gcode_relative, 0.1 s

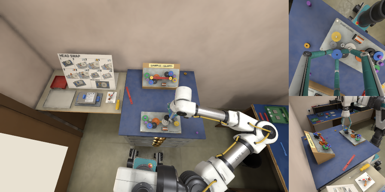R 429 -150 72, 0 0 -100, -11 99 0, 34, tips 0 -23 199, 20 12 199, -20 12 199. Base. Camera 110 1 909, 47 7 -88, 13 -99 0

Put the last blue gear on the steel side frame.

G91 G1 X0.1 Y-1.1 Z-2.1 A0.0 B0.0 C0.0 S18.8
